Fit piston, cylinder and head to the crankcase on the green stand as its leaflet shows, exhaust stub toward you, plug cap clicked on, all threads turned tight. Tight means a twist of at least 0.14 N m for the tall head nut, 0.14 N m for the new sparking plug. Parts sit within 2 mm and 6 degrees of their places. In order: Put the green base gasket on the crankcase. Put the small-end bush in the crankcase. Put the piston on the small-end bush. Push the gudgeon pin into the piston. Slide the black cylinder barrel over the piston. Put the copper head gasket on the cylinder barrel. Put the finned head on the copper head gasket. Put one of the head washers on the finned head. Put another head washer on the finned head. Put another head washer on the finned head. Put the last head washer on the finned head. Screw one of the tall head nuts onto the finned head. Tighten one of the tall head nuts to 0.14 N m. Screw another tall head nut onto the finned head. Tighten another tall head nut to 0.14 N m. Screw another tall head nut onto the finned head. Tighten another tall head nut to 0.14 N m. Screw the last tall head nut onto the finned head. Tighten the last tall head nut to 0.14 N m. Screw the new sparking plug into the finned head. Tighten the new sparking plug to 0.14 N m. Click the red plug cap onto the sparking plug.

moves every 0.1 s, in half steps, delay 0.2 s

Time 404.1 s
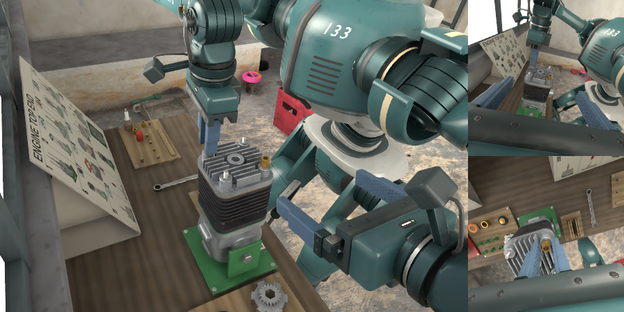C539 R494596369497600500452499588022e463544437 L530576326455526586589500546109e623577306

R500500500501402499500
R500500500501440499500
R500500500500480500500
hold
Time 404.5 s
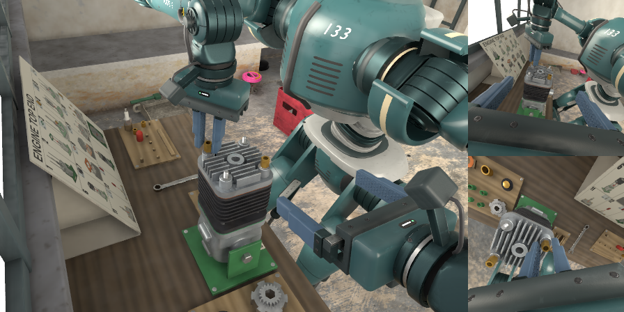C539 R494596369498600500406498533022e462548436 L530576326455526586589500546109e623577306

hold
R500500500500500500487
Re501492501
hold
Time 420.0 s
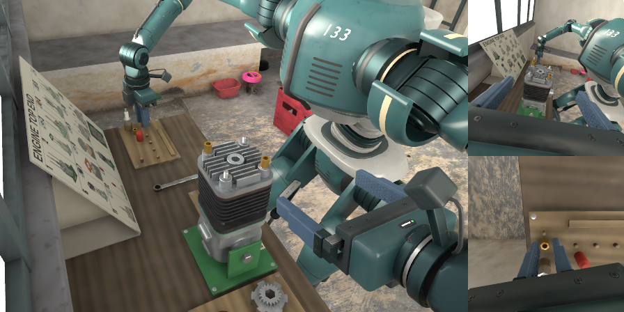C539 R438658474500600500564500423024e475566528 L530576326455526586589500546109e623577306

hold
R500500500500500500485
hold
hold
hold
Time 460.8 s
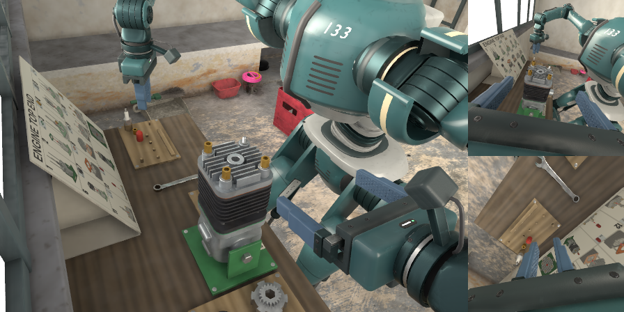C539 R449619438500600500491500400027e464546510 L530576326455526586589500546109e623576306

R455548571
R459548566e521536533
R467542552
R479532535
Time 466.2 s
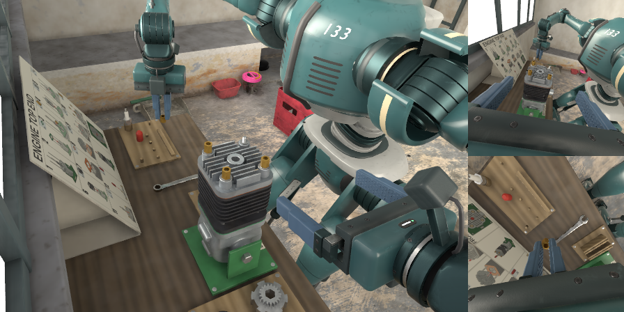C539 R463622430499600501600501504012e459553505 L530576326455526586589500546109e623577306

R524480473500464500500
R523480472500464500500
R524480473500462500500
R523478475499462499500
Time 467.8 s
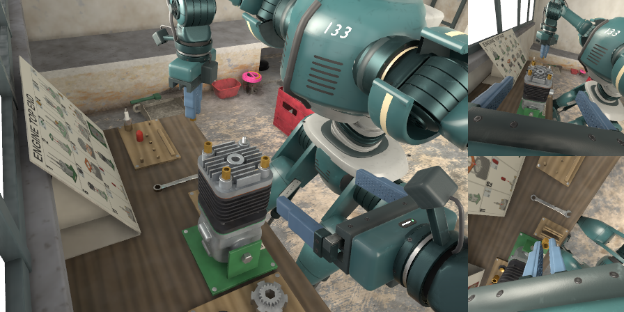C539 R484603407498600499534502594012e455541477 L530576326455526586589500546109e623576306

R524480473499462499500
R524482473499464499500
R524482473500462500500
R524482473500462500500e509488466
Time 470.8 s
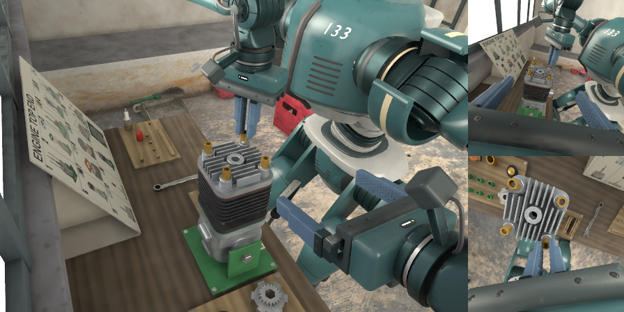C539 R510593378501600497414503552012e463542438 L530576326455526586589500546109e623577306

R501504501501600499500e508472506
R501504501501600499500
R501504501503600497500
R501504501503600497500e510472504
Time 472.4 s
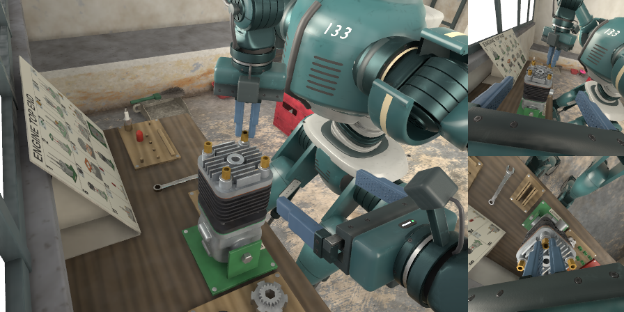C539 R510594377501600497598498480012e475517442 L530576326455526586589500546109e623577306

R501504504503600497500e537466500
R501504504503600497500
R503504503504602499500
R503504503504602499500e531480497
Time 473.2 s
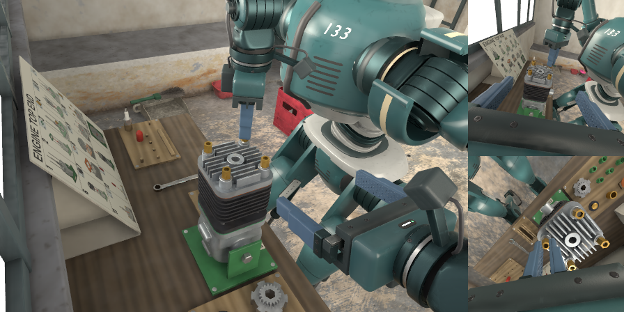C539 R510594377501600497483497402012e488505443 L530576326455526586589500546109e623577306

hold
hold
R503502503501500499510
R503502503501500499509
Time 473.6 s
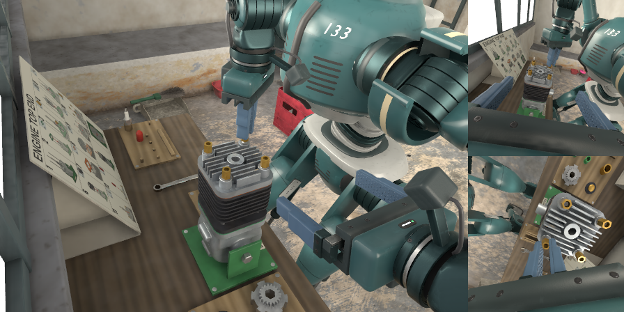C539 R510594377501600497458497409012e490504443 L530576326455526586589500546109e623577306

hold
R500500500
R499500499500476500500
R499500499499434501500
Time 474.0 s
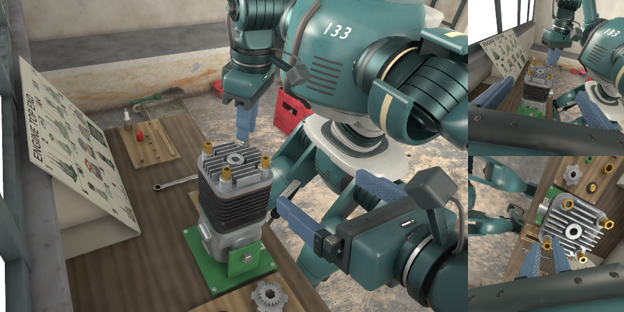C539 R510594378501600497458498409021e490504443 L530576326455526586589500546109e623577306

R500500500499404501500e459530498
R500502500499396501500
R500502500499396501500
R500502500499394501500e466536497
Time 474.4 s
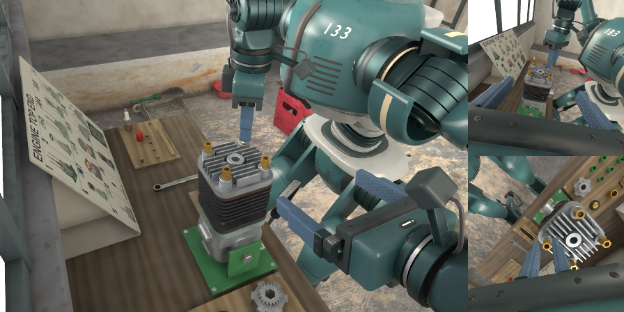C539 R510594378501600498500498400021e484509443 L529576326455526586589500546109e623576306

R499500499499396501500
R500500500499396501500
R500502500499396501500e473534496
R500502500499394501500
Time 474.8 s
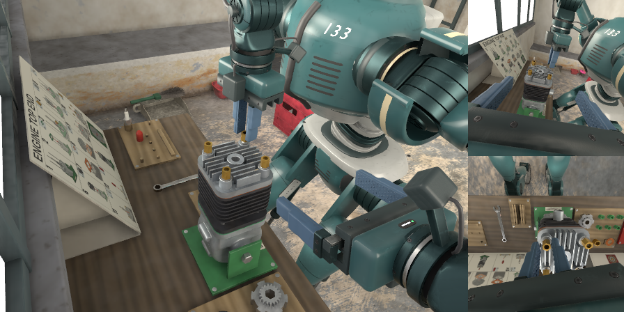C539 R510594378501600498572497431021e475517442 L530576326455526586589500546109e623577306

R501500499499394501500
R500502500499396501500e482532493
R500502500500396503500
R500500500500396503500
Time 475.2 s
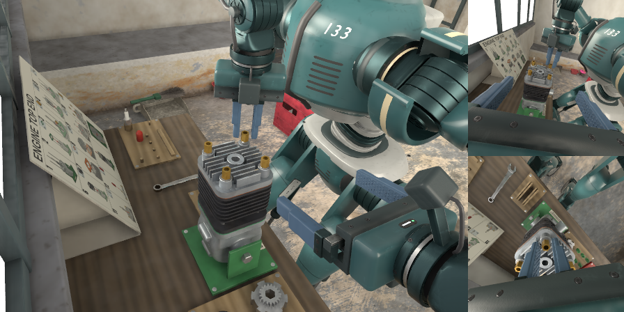C539 R510594378501600497600499504021e469525441 L530576326455526586589500546109e623577306

R500500500499394501500e487532493
R500502500499394501500
R500502500499396501500e490526496
R500502500499396501500
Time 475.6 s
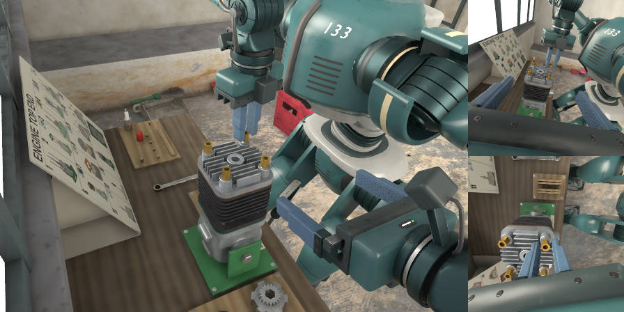C539 R510594378501600498566501575021e466532440 L530576326455526586589500546109e623576306

R500500500499396501500
R500500500499394501500e493526493
R500502500500396503500
R500502500500396503500
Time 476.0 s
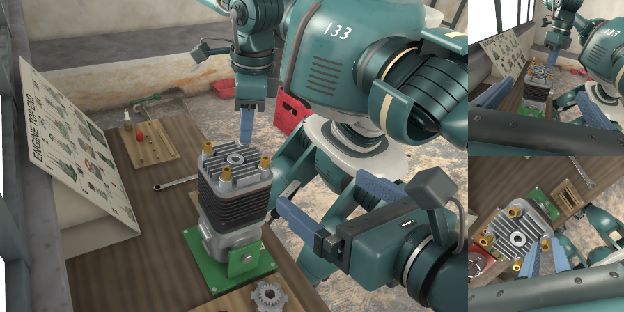C539 R510595378501600498492503600021e463539439 L530576326455526586589500546109e623577306

R501500499499394501500e496522496
R500500500499394501500
R501502501499394501500
R500502500499396501500e497520494
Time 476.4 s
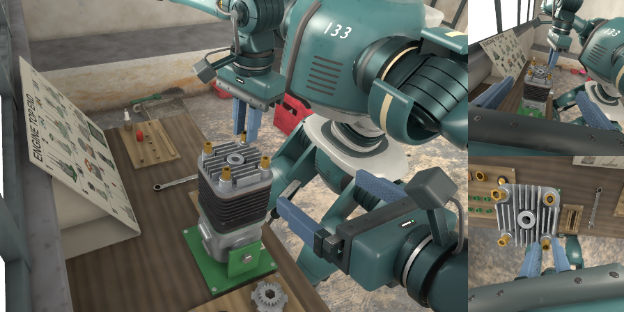C539 R510595378501600498423502563021e462544438 L530576326455526586589500546109e623577306

R500500500499420501500
R501500499500462500500
hold
hold
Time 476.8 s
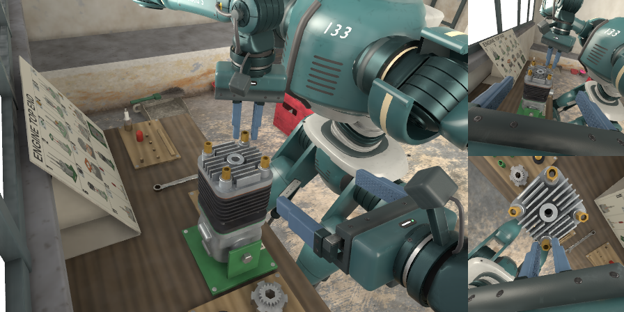C539 R510595378501600497400501495021e461549437 L530576326455526586589500546109e623576306

R499500501500500500487
hold
hold
hold
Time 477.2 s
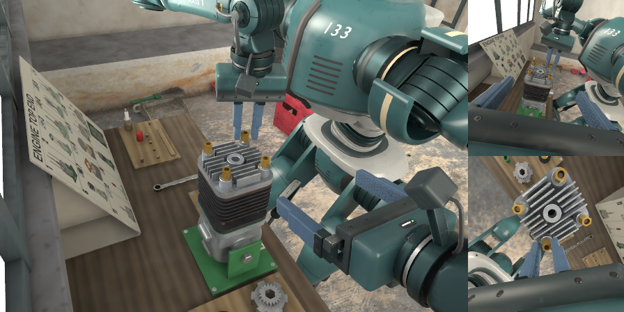C539 R510595378501600498400501491016e462549436 L530576326455526586589500546109e623576306

R500500500500508500500
R500500500500544500500
R500500500501582499500e504484501
R500500500501600499500
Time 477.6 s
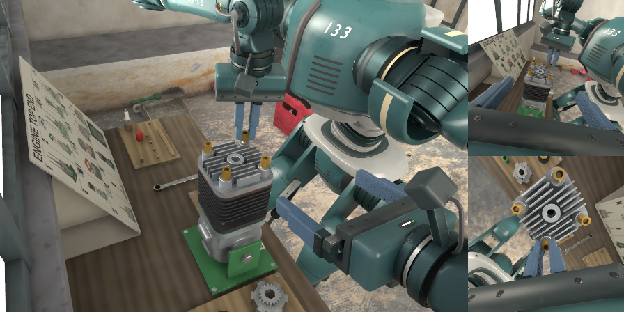C539 R510595378501600498400501493013e461549437 L530576326455526586589500546109e623576306

R500500500501604499500e503478506
R500500500500602497500
R500500500500602497500e504474507
R500500500501602499500
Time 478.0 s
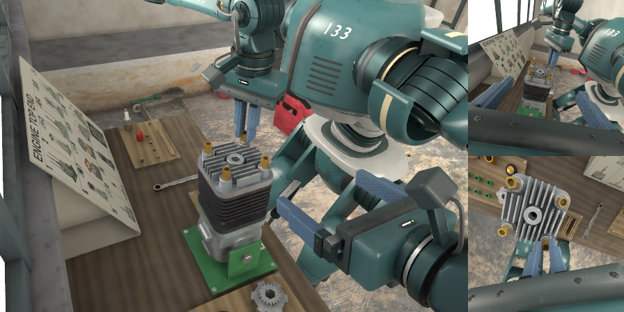C539 R510595378501600498419502559013e462545437 L530576326455526586589500546109e623577306

R500500500501602499500
R500500500500604497500e507474507
R500500500500602497500
R499500501501602499500e510472507
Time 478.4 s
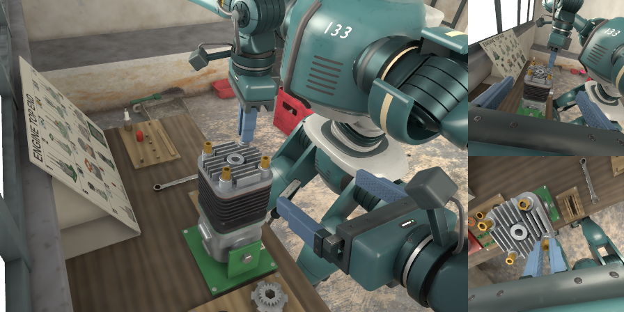C539 R510595377501600498485502599013e463540438 L530576326455526586589500546109e623576306

R499500501501604499500
R499500501501604499500e511470506
R499500501500602497500
R500500503501602499500e514470506
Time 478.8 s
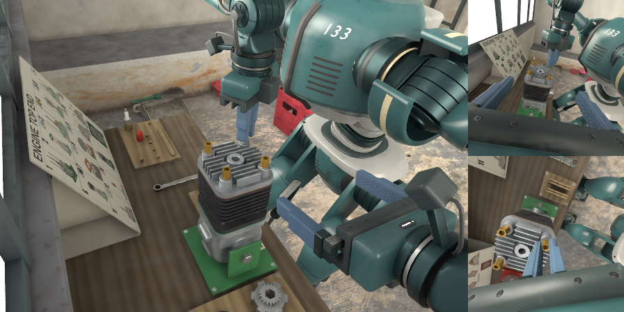C539 R510595377501600498559502580013e466533440 L530576326455526586589500546109e623577306

R500500503503602497500
R500500503503602497500e520466506
R500500503501602499500
R500500503501602499500
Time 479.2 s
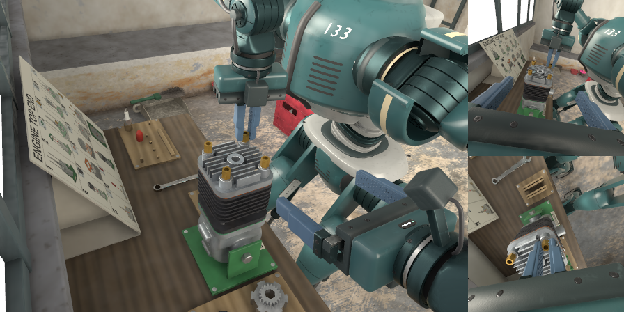C539 R510595377501600497599499515013e469527441 L530576326455526586589500546109e623577306

R500500503503602497500e524466504
R500500503503602497500
R500500503501602499500e530464504
R501498501501604499500
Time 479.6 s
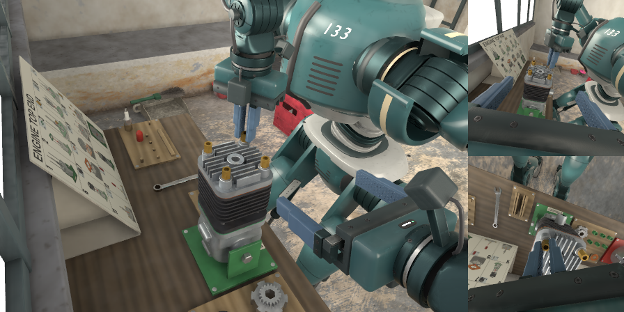C539 R510595377501600497581498441013e474519442 L530576326455526586589500546109e623577306

R501498501503602497500e537464503
R503498503503602497500
R503498503501602499500
R503498503501600499500e544466502
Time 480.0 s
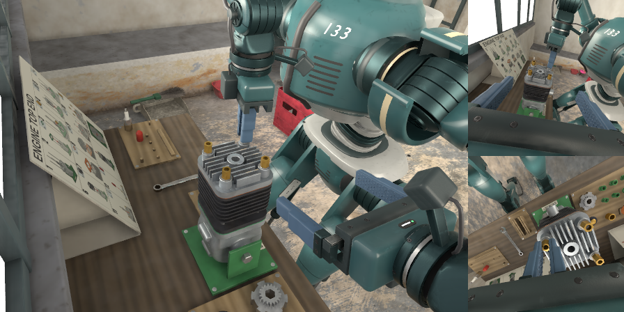C539 R510595377501600498514498401013e481511442 L529576326455526586589500546109e623577306

R503498503501594499500
R501498501501558499500
R501498501501520499500
hold
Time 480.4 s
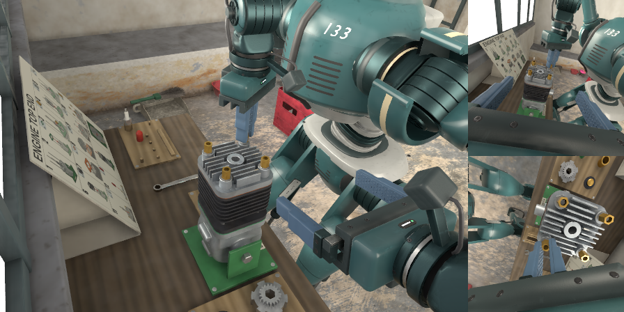C539 R510595377501600497442498418013e490504442 L530576326455526586589500546109e623577306

hold
R501498501500500500510
R501498501500500500509
hold
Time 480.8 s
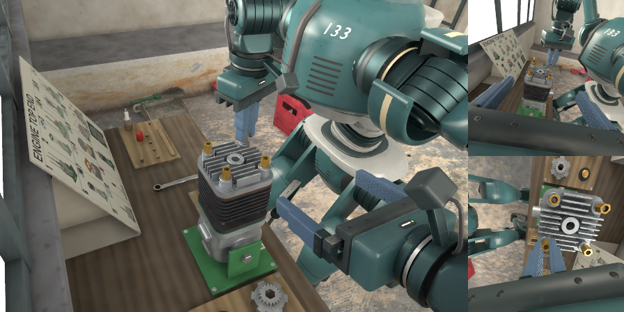C539 R510595377501600497435499424013e491504442 L530576326455526586589500546109e623577306

hold
R500502500500476500500
R500500500500432500500e469520500
R499500501500404500500
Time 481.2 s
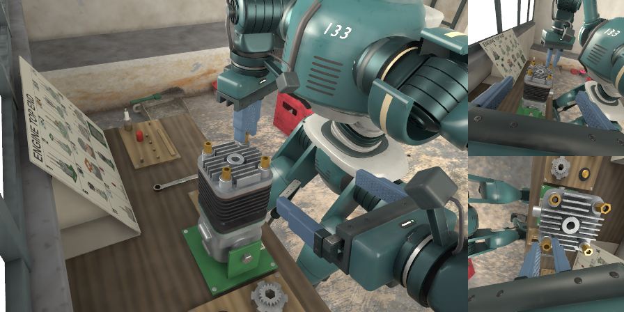C539 R510595377501600497435498424022e491504442 L530576326455526586589500546109e623577306

R500500500499396501500
R500500500499396501500e462534498
R499500499499396501500
R499502499499396501500e466534497
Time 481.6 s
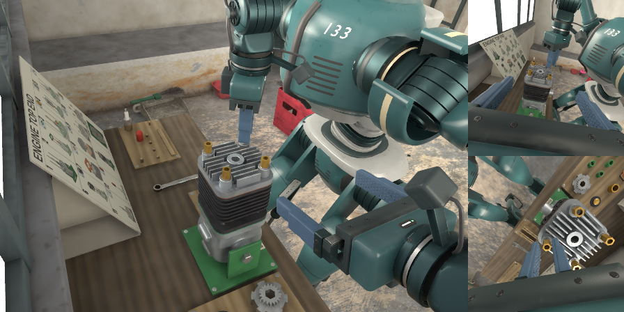C539 R510595378501600498493498400022e483510442 L530576326455526586589500546109e623577306

R500502500499396501500
R503500500499396501500
R500500500499396501500e473534496
R499500499499394501500
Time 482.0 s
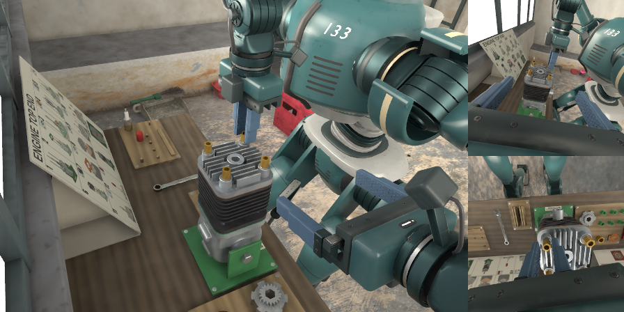C539 R510595378501600498567498426022e475518442 L530576326455526586589500546109e623577306

R500500500499394501500e479534496
R500500500499396501500
R500500500499396501500e484532493
R500502500500394503500
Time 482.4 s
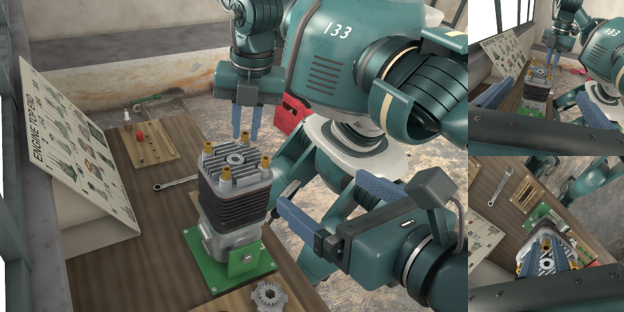C539 R510595377501600497600499498022e469526441 L530576326455526586589500546109e623576306

R500500500500396503500
R501500499499396501500e489528494
R500500500499394501500
R501500501499394501500
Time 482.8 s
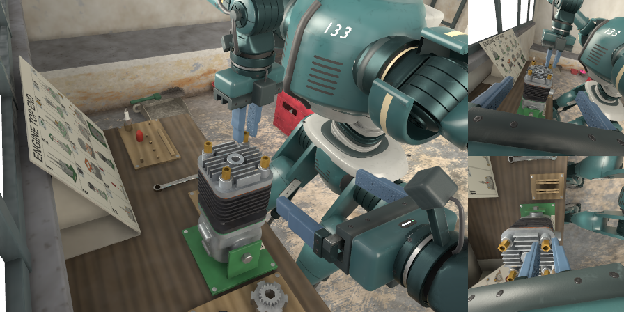C539 R510595378501600498572501570022e466533440 L530576326455526586589500546109e623576306

R500502500499396501500e493524496
R500502500500396503500
R500500500500394503500
R500500500499396501500
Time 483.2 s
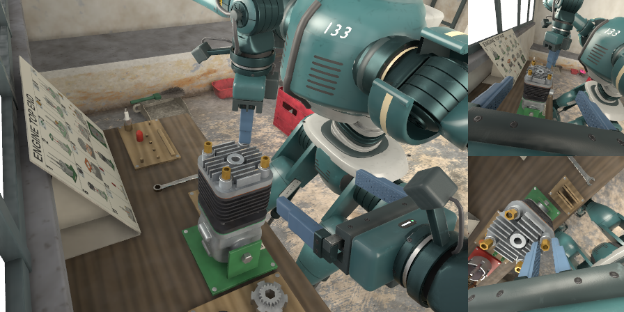C539 R510595378501600497499503600022e463539439 L530576326455526586589500546109e623576306

R500500500499396501500e496520496
R500500500499396501500
R501500499499394501500
R500502500499418501500
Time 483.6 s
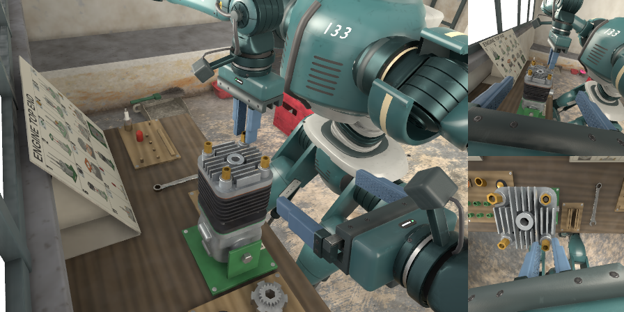C539 R510595378501600498427502569022e462545438 L529576326455526586589500546109e623576306

R500500500500462500500
hold
hold
R500502500500500500487
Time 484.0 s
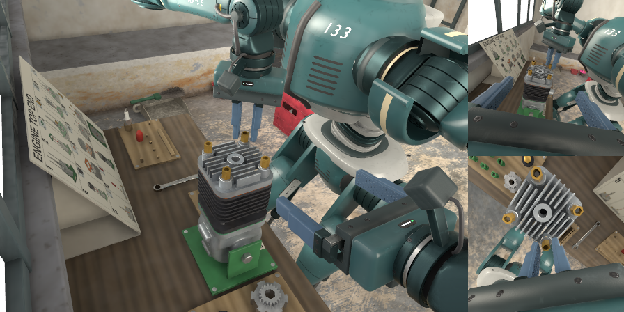C539 R510595378501600497402502518022e461549437 L530576326455526586589500546109e623576306

hold
hold
hold
R500500500500508500500e503490500
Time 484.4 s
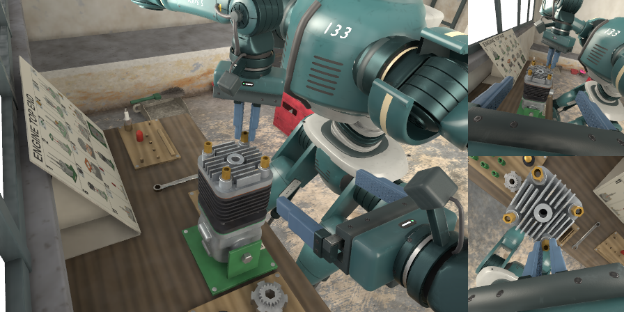C539 R510595378501600498402502518013e461549437 L530576326455526586589500546109e623576306

R500500500500544500500e503484503
R500500500501584499500
R500500500501602499500e504478504
R500500500501606499500
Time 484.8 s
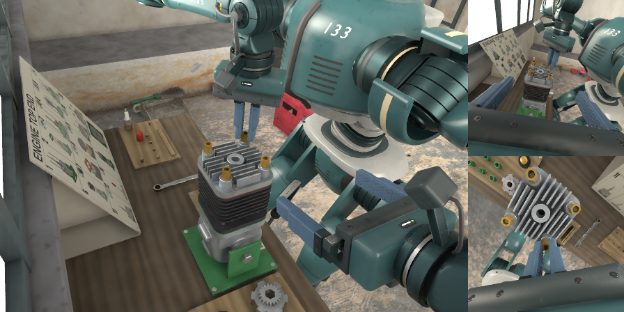C539 R510595378501600497405502533013e462547437 L530576326455526586589500546109e623576306

R500500500501606499500
R500500500501604499500e506474506
R500500500500604497500
R500500500500606497500e507472507
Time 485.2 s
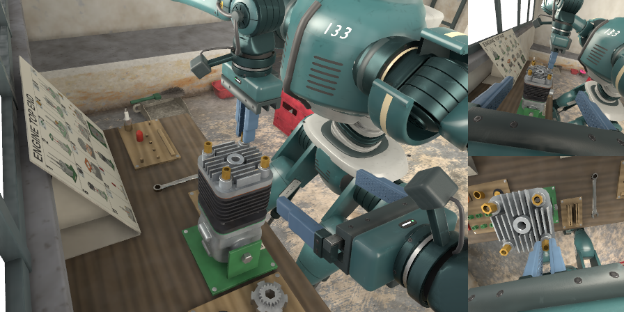C539 R510595378501600498457502590013e463543438 L530576326455526586589500546109e623577306

R500500500501606496500
R499500501501606499500e510472507
R499500501501604499500
R499500501501604499500e513470504
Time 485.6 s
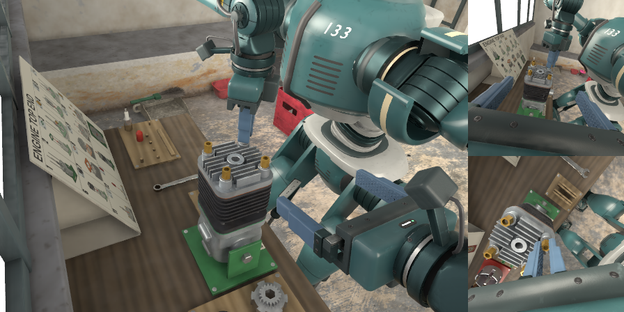C539 R510595377501600498535502594013e464537439 L530576326455526586589500546109e623576306

R499500501501604499500
R499500501503606497500e517466506
R499500501503606497500
R499500501501606499500
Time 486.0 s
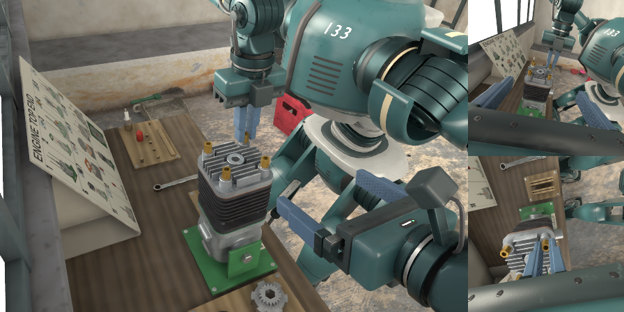C539 R510596377501600497592500539013e467530440 L530576326455526586589500546109e623576306

R500498503501606499500e521466504
R500498503503606497500
R500498503503604497500e527464504
R500498503501604499500
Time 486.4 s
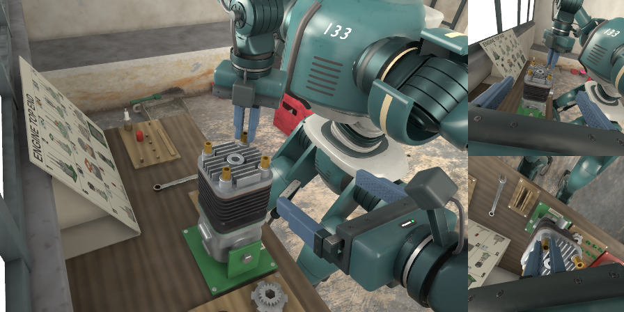C539 R510596377501600497592498460013e472522441 L530576326455526586589500546109e623577306

R501498501501606499500e533462504
R501498501501604499500
R501498501501604499500e537464503
R501498501501606499500
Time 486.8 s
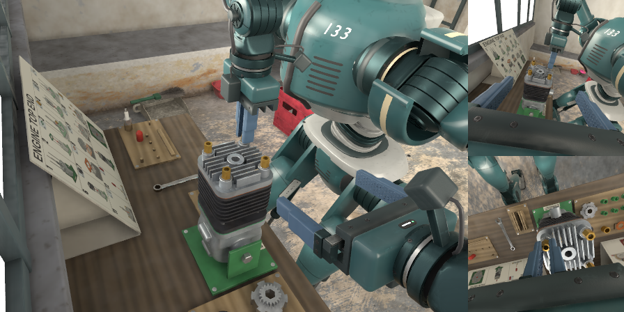C539 R510596377501600498534498406013e478514442 L530576326455526586589500546109e623577306

R501498501501606499500e544464502
R501498501501596499500
R501498501501558499500
R501498501501520499500
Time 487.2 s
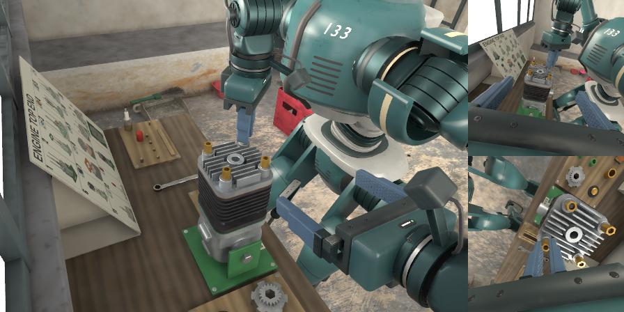C539 R510596377501600498456498410013e487507442 L529576326455526586589500546109e623576306

hold
R501498501500500500500
hold
R501498501500500500510
R501498501500500500509
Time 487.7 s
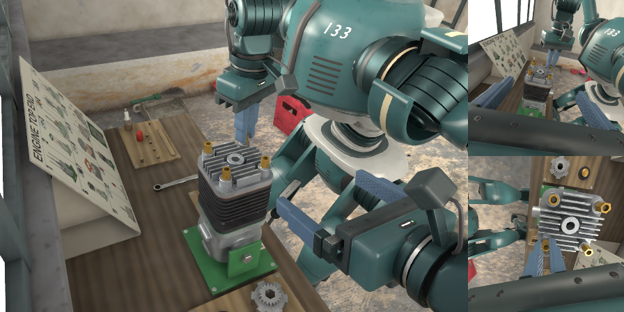C539 R510596377501600498434499425013e490505442 L529576326455526586589500546109e623576306

hold
hold
R499500499500492500500
R499500499500454500500e484512501
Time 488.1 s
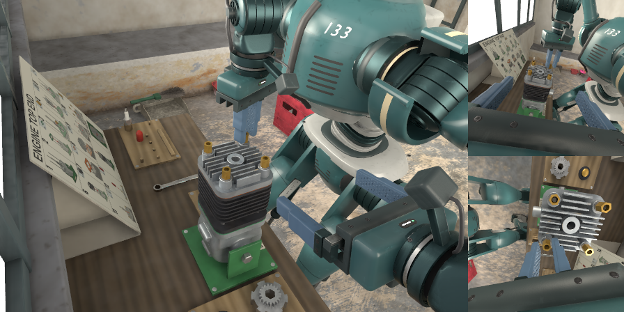C539 R510595377501600498434499425022e490505442 L530576326455526586589500546109e623576306

R500500500499414501500
R500500500499398501500
R500502500499396501500e456534498
R499502499497396500500
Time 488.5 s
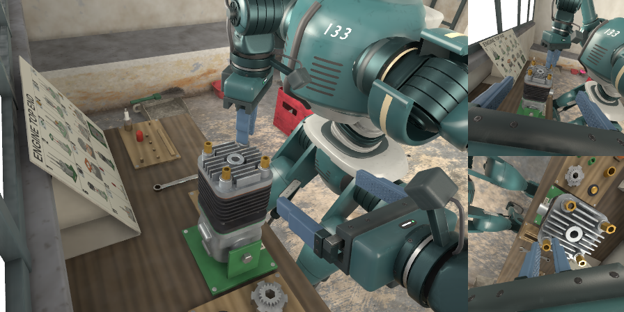C539 R510595377501600498472498404022e486507442 L530576326455526586589500546109e623577306

R500500500499394501500e465536498
R500500500499394501500
R500500500499396501500e472534497
R500500500499396501500
